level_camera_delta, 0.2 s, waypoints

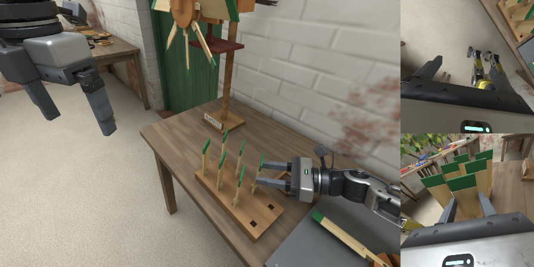R 176 407 324, -89 26 39, 40 0 92, 50. L -196 163 237, 0 100 0, 94 0 -34, 110. Base. Camera 539, 0 63 77, 100 0 0

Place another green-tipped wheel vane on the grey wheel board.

R500500500500500501490
